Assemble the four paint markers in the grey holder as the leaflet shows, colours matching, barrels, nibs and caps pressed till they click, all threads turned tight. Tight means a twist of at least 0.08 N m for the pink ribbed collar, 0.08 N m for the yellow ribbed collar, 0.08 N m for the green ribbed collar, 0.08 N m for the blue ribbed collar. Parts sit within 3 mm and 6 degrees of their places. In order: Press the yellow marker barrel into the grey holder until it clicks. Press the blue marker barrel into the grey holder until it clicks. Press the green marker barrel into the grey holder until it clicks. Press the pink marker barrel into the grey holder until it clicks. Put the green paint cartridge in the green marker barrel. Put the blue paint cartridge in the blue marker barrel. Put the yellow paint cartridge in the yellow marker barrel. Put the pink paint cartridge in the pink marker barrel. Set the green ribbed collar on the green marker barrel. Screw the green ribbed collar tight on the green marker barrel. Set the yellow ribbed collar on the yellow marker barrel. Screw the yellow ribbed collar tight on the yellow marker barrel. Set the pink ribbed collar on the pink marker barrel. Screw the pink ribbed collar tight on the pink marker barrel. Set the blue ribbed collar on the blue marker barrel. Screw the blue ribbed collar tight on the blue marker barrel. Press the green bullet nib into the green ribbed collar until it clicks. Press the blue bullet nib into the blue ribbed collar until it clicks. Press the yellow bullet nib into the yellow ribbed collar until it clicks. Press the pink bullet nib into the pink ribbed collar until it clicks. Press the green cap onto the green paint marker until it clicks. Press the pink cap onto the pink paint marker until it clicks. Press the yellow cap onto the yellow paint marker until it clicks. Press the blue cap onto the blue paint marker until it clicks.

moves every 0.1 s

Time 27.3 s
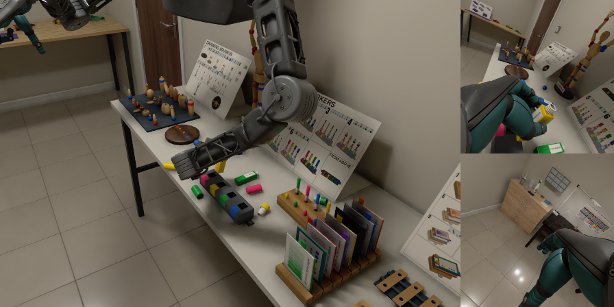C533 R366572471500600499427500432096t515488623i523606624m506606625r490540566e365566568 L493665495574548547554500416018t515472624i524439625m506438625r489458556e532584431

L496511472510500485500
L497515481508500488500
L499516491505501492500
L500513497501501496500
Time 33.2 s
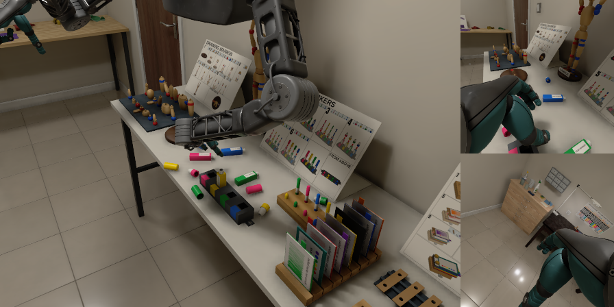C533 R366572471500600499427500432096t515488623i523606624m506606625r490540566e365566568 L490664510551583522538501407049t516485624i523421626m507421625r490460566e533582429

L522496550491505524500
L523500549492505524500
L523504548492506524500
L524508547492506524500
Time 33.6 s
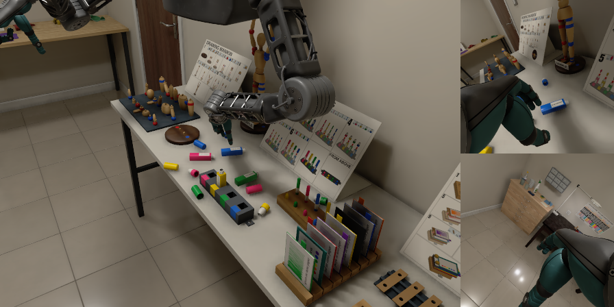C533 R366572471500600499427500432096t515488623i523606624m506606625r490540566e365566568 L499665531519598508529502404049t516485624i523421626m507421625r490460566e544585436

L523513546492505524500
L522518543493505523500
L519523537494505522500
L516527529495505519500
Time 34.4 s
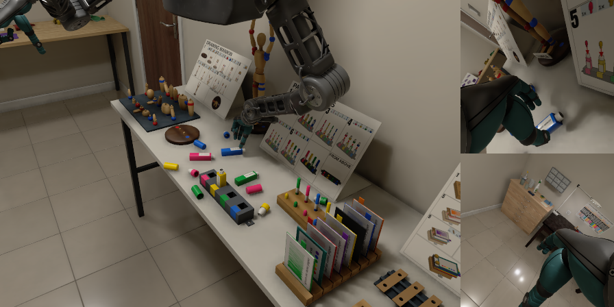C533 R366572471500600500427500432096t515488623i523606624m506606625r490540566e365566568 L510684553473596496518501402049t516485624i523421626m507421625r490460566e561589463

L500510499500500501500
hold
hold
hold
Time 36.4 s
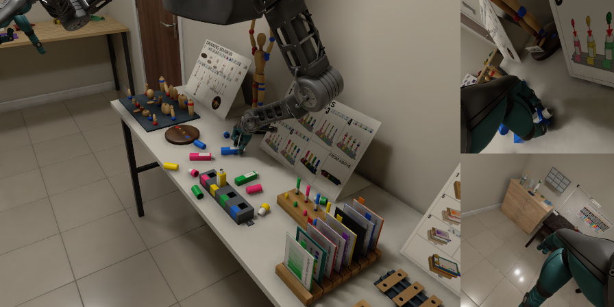C533 R366572471500600499427500432096t515488623i523606624m506606625r490540566e365566568 L510691553472596496518501402018t514472624i523439626m506438625r490460563e558592467

L500479498500499498500t504472490i498516494m500513494r500500497
L499473495501499496500i498516494
L498468489502498492500r500499497
L497465480502497488500
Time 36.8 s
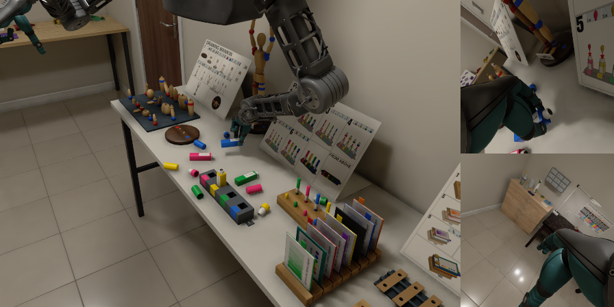C533 R366572471500600499427500432096t515488623i523606624m506606625r490540566e365566568 L509679549481598497520501402018t514472624i525440626m507438625r490459560e559589459

L498464469503496484500r500499497
L498465461505495481500
L497469454506495479500
L497473451506495478500r500499498
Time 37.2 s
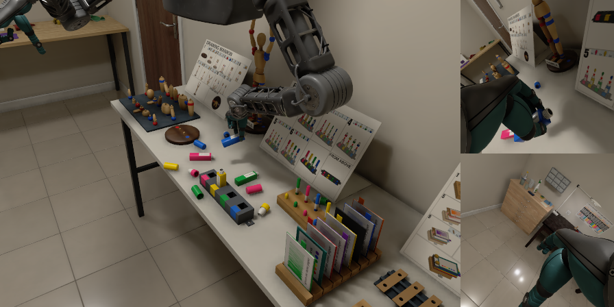C533 R366572471500600499427500432096t515488623i523606624m506606625r490540566e365566568 L510664532510599504527501404018t514472624i525440626m507438625r490459557e554582440

L497477449507494478500
L497480447507494478500
L497484445508494478500
L497487444508494478500
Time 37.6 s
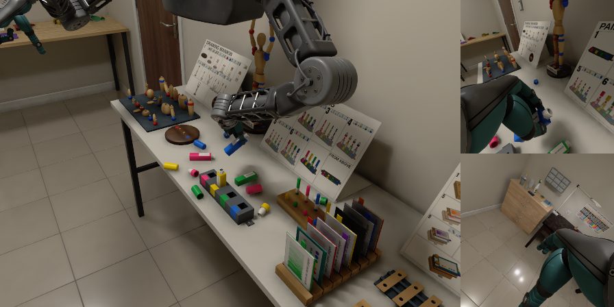C533 R366572471500600499427499432096t515488623i523606624m506606625r490540566e365566568 L510655509541590516535501406018t514472624i525440626m507438625r490458556e549570423

L497491443509494478500
L496494443510494478500t505471489r500499500
L496498443510494478500
L497502444510494477500
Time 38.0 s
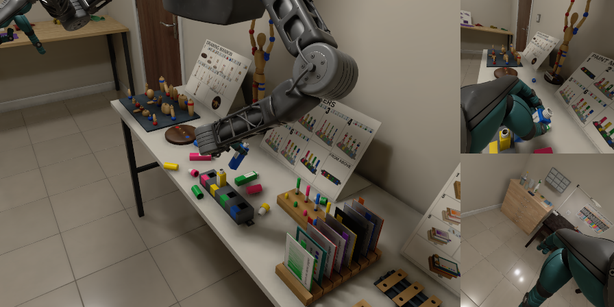C533 R366572471500600499427500432096t515488623i523606624m506606625r490540566e365566568 L510652488563572530543501410018t515472624i525440626m507438625r490457556e547563417

L498507445511494478500
L498512448511494479500
L499519456510495481500
L499525465509496484500
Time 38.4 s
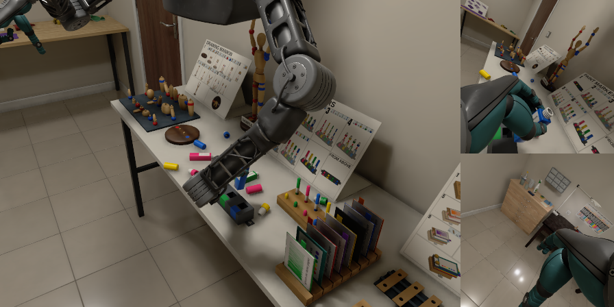C533 R366572471500600499427500432096t515488623i523606624m506606625r490540566e365566568 L509657465578540548551501414018t515472624i525440626m507438625r490457556e538569418

L499527478507497488500
L500527488505498491500t505472490
L501523495
L500516499500501498500
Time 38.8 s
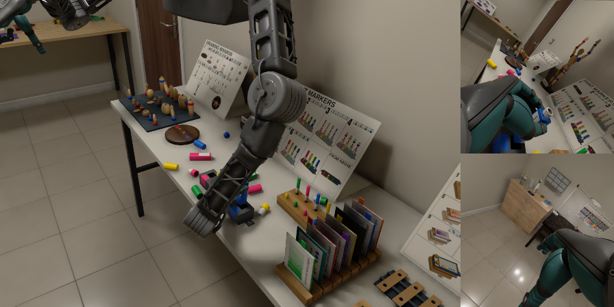C533 R366572471500600500427500432096t515488623i523606624m506606625r490540566e365566568 L509667460581528552554501416018t515472624i525440626m507438625r490457556e526581425

L501508500
hold
hold
hold
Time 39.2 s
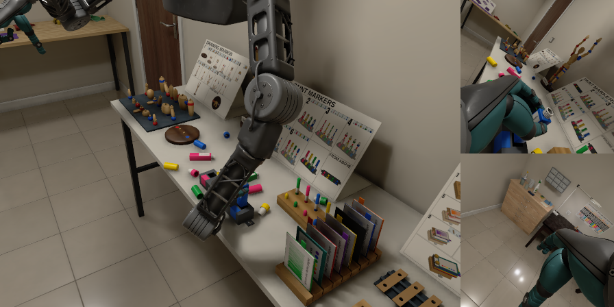C533 R366572471500600499427500432096t515488623i523606624m506606625r490540566e365566568 L509668460581528551553500416018t515472624i525440626m507438625r490457556e524582426

L499501500499499499500
L499503500498499498500
L500503501498499497500
L500503502498499497500
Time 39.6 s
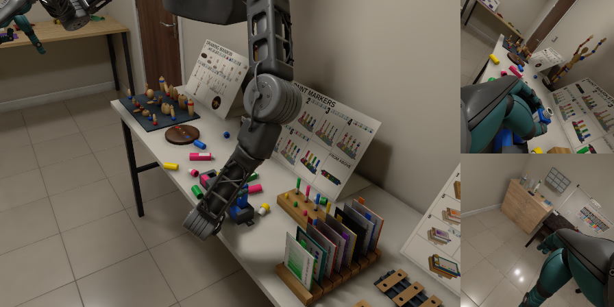C533 R366572471500600499427500432096t515488623i523606624m506606625r490540566e365566568 L509669460581526552555496416018t515472624i525440626m507438625r490457556e524582427

L500503501498499499500
L500504500
L500504500
L500504500
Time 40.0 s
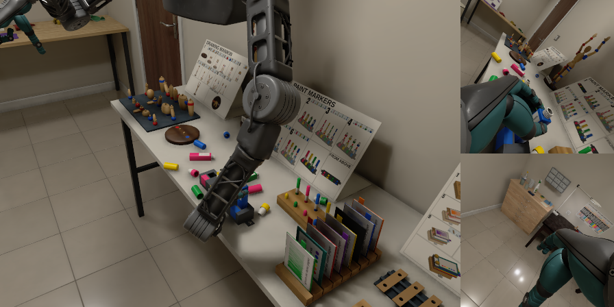C533 R366572471500600500427500432096t515488623i523606624m506606625r490540566e365566568 L509671460581527552555495417018t515472624i525440626m507438625r490457556e523583427

L500503500
hold
hold
hold
L500503499500499500500
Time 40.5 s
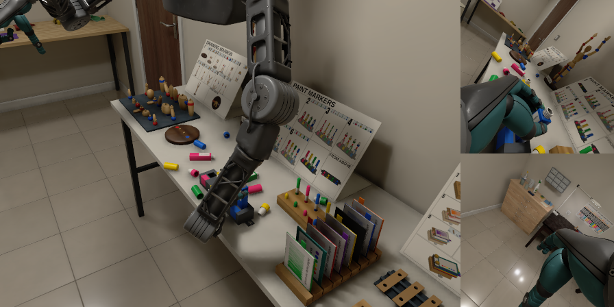C533 R366572471500600499427500432096t515488623i523606624m506606625r490540566e365566568 L509672460581527552555495417018t515472624i525440626m507438625r490457556e523584428

L500506499
L500508501t506471489
L500509500
L501509499500500501500
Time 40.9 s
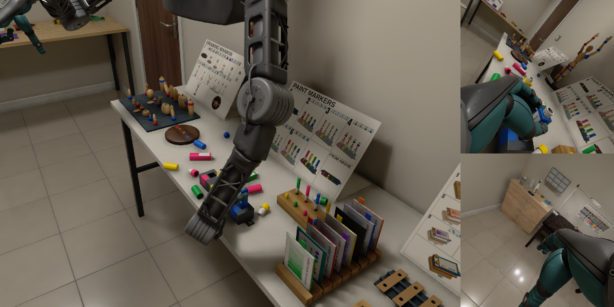C533 R366572471500600499427500432096t515488623i523606624m506606625r490540566e365566568 L509675460581526553556495417018t517472624i525439626m507438625r490457556e520586431

L502507499500500502500
L502506499501500502500
L502506498t503472490i496517494
L502507499
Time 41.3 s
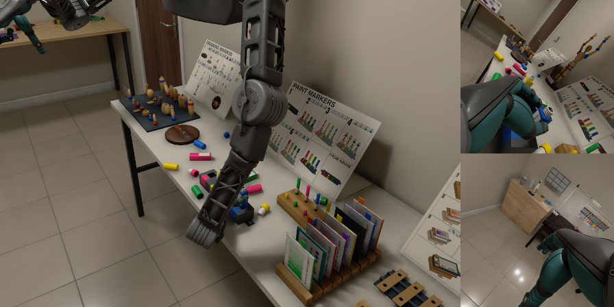C533 R366572471500600499427500432096t515488623i523606624m506606625r490540566e365566568 L509677460580527554556498417018t518472624i525439626m508438625r490457556e517588433

L502508499
L501507501498501499500t501472490
L500506501
L500507500498500499500
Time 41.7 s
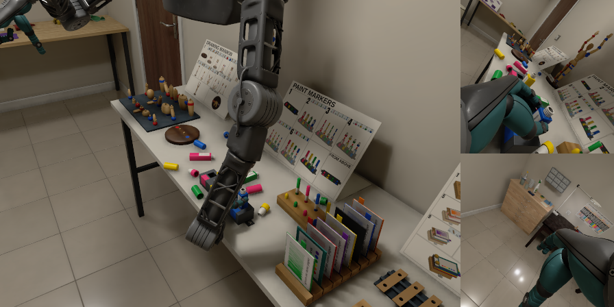C533 R366572471500600500427500432096t515488623i523606624m506606625r490540566e365566568 L509679460580527553556497417018t518472624i524439626m507438625r490457556e515590436

L501507500
L501505500
hold
L501504500t499472490
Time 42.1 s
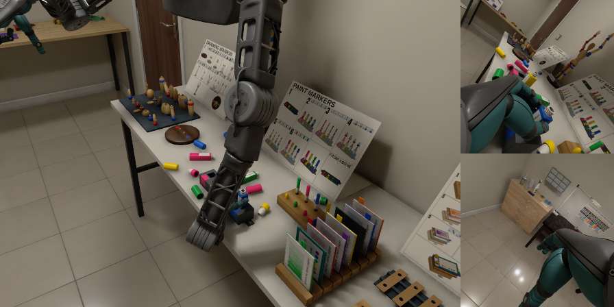C533 R366572471500600499427500432096t515488623i523606624m506606625r490540566e365566568 L509680460580526553556496417018t519472624i525439626m508438625r490457556e513590437

hold
hold
L500502500t499486496i498509497m499506497
L499501499500500500500t501500500i500501500m500501500
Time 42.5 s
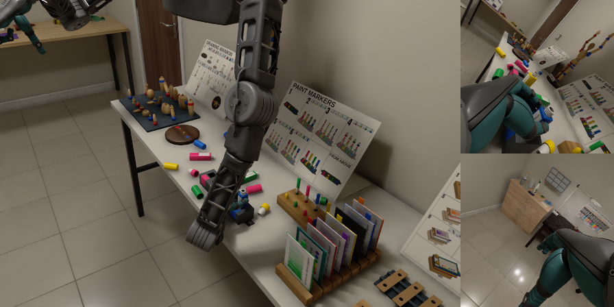C533 R366572471500600499427500432096t515488623i523606624m506606625r490540566e365566568 L509680460580527553556496417019t519472625i525439626m508438625r490457556e513590437

Lt500502500i500498500m500498500
L498501499t500504500i500496500m500496500
L495499496t498509500i499487499m500490500r500501502
L490497493t497514500i499482499m499485500r500501505
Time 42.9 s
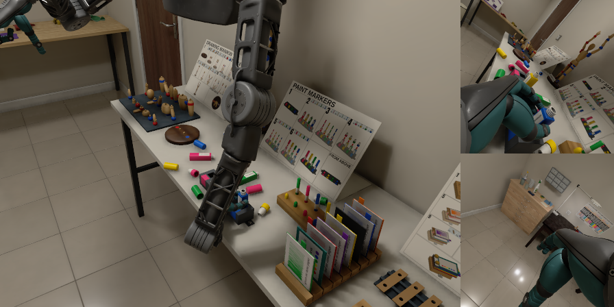C533 R366572471500600499427500432096t515488623i523606624m506606625r490540566e365566568 L508680459580526553556496417034t519479625i524430626m508430625r490457557e511591438

L486494491t497509500i499487499r500501505
L485491490499500501500t497503500i500495500m499494500r500501505
L486487493497501504500r500501505e512484477
L489483495496501506500i500501500r500501504e524477468
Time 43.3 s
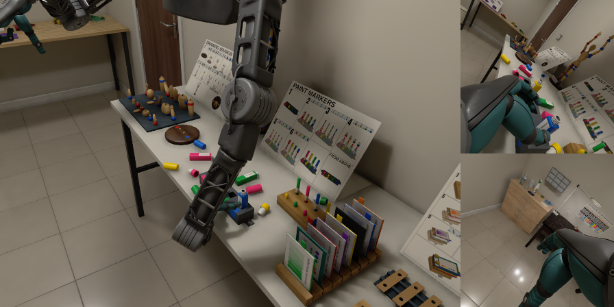C533 R366572471500600499427500432096t515488623i523606624m506606625r490540566e365566568 L501675456580531551555496417049t515485625i524421626m507421625r490459564e511587433

L493480501495500509500r500501503e534475468
L496480509493500511500
L499480513491500513500
L503482520489500517500
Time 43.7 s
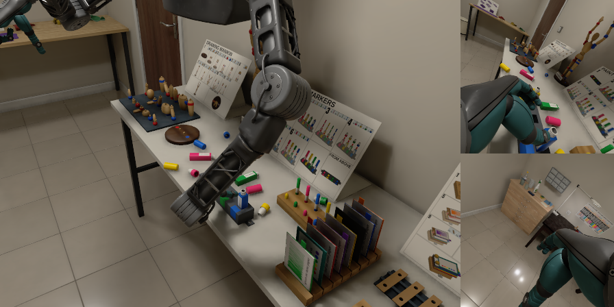C533 R366572471500600499427500432096t515488623i523606624m506606625r490540566e365566568 L499668459573551546555496417048t515485625i524422625m507421625r490460566e527576421

L507483527487500520500
L512485535486500521500
L516488541485500524500
L520493545485501525500
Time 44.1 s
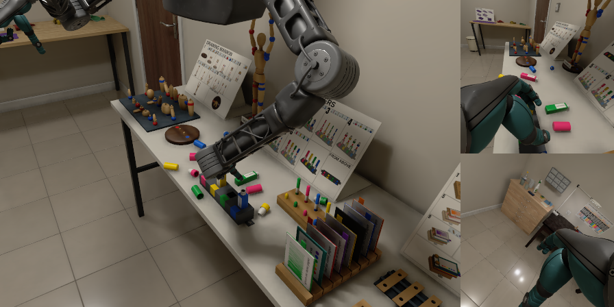C533 R366572471500600499427500432096t515488623i523606624m506606625r490540566e365566568 L505663474550581530556496417048t515485625i524422625m507421625r490460566e548562417

L521497547485501525500
L519500544486501524500
L516503536488500520500
L514505529490500517500
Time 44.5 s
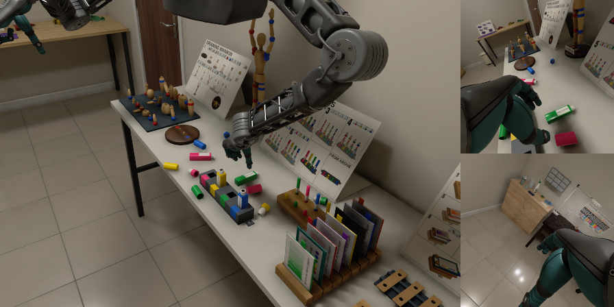C533 R366572471500600499427500432096t515488623i523606624m506606625r490540566e365566568 L512664491521597512556498417048t515485625i524422625m507421625r490460566e561556421

L513507527491501515500
L512509524492501513500
L511511521493501512500
L511512519492501512500
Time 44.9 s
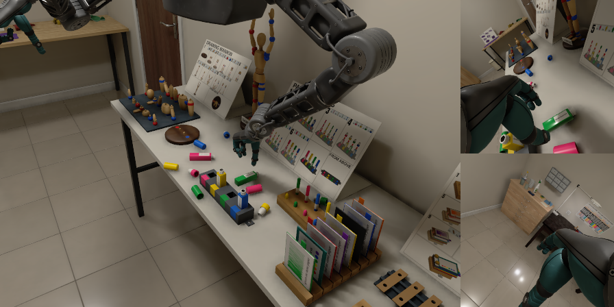C533 R366572471500600499427500432096t515488623i523606624m506606625r490540566e365566568 L516668501501600501556500417048t515485625i524422625m507421625r490460566e568558428

L511513519492501512500
L510517520493500512500
L510523518492500512500
L511525516492501511500
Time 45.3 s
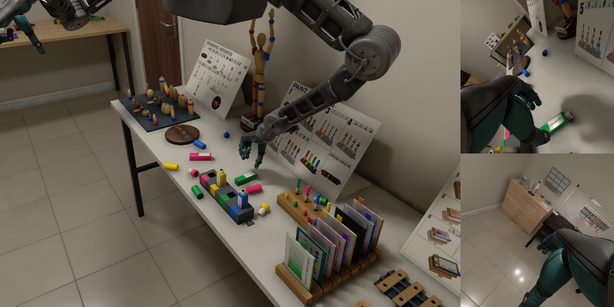C533 R366572471500600499427500432096t515488623i523606624m506606625r490540566e365566568 L520677509483598490555501417048t515485625i524422625m507421625r490460566e580562446

L509526511494501509500
L505524505496500506500
L501518502
L500511501
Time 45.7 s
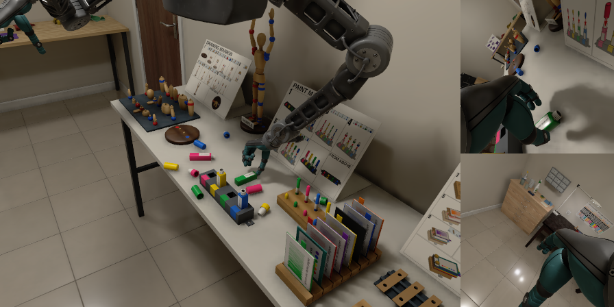C533 R366572471500600500427500432096t515488623i523606624m506606625r490540566e365566568 L521686511476596486555501417048t515485625i524422625m507421625r490460566e584566462

L499504499499500500500
hold
hold
L500500500
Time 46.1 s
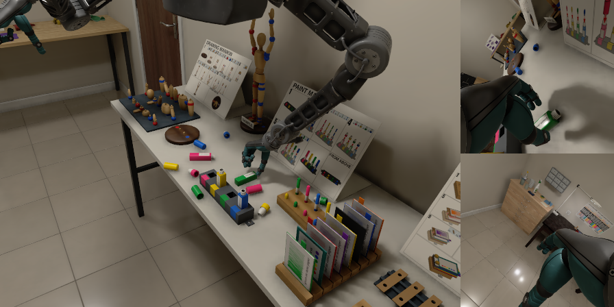C533 R366572471500600499427500432096t515488623i523606624m506606625r490540566e365566568 L521686510476596485555501417048t515485625i524422625m507421625r490460566e584566462

L500503500t500494500i500505500m500505500
L500507500
L499510500i500505500m500505500
L500512500t500495500i500505500m500505500
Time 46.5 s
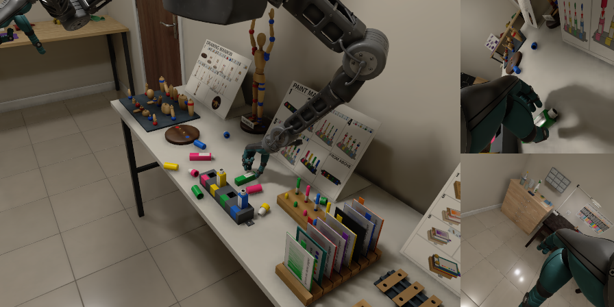C533 R366572471500600499427500432096t515488623i523606624m506606625r490540566e365566568 L521689510476596485555501417038t515480625i524427625m507427625r490460566e583568463

L500512500t500495500i500505500m500505500
L500511500t500495500i500505500m500505500
L500507500t500494500i500506500m500505500
Lt500494500i500506500m500505500
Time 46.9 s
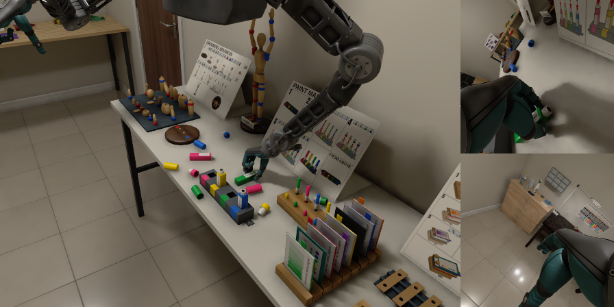C533 R366572471500600499427500432096t515488623i523606624m506606625r490540566e365566568 L521693510476596485555501417024t516473625i524434626m507433625r490460566e581571465

L500501500t500494500i500506500m500505500
Lt499499500i500501500m500506500
Lt500493498i499503499m500503499
Lt501482494i499508497m499506496r500500498
Lt503473490i498512496m499510495r500500497
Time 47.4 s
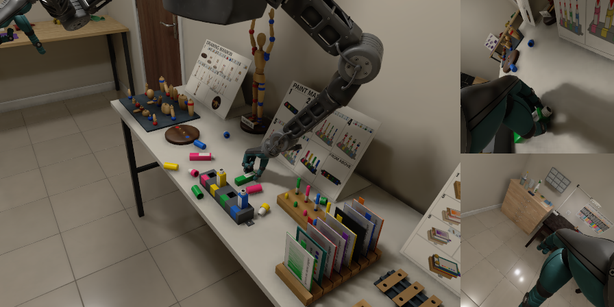C533 R366572471500600499427500432096t515488623i523606624m506606625r490540566e365566568 L521693510476596485555501417019t515470625i524436625m506436625r490460565e581571465

Lt503472489i498514495m499512494
L500496500m499513495r500500497
L500490500r500500497
L500483500t503474490
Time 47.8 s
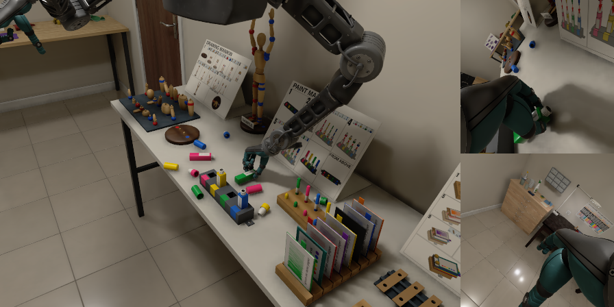C533 R366572471500600499427500432096t515488623i523606624m506606625r490540566e365566568 L521690510476596485555501417018t515469624i524436625m506436625r490460561e582570464

L499475499501500499500r500499497
L498467498503500497500
L497460495504500494500
L494455492506500491500r500499498
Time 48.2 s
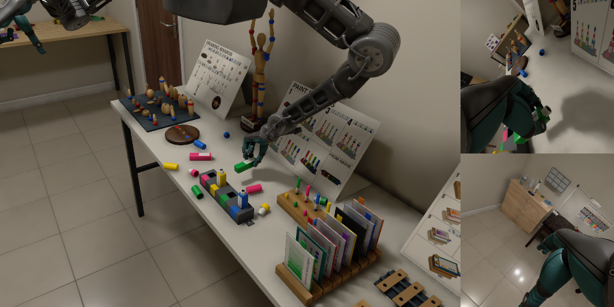C533 R366572471500600499427500432096t515488623i523606624m506606625r490540566e365566568 L520675509483598490555501417018t515469624i524436625m506436625r490459558e583562453

L492452488508500488500e483477445
L491454484510500486500e482476452
L491461485511500485500r500499499e482479461
L490468484510500485500
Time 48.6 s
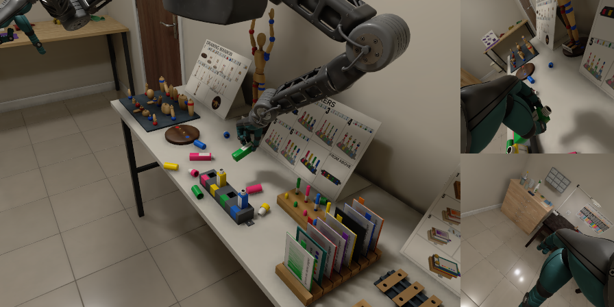C533 R366572471500600500427500432096t515488623i523606624m506606625r490540566e365566568 L517656503504600503555500417018t515469624i524436625m506436625r490457556e575552432

L489471483510500485500
L488474481512500483500
L487476480513500481500
L484479476515500479500
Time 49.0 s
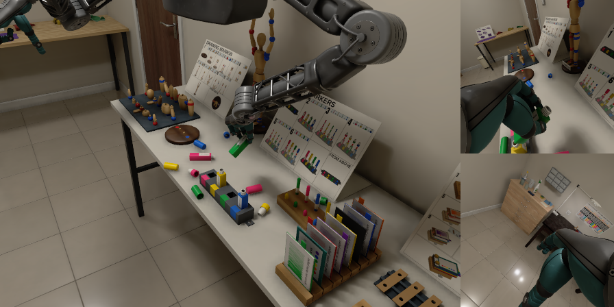C533 R366572471500600499427500432096t515488623i523606624m506606625r490540566e365566568 L513645495530593520555500416018t515469624i524436625m506436625r490457556e569548423

L482483471517500475500
L479491467519500472500
L478501467520500470500
L480514470519500471500
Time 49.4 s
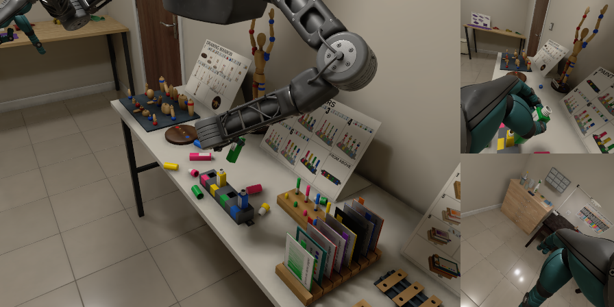C533 R366572471500600500427500432096t515488623i523606624m506606625r490540566e365566568 L506642482564564542554500416018t515469624i524436625m506436625r490457556e558559421

L483527474517500474500
L487536480514501479500
L491542487510501484500
L495542493506501488500
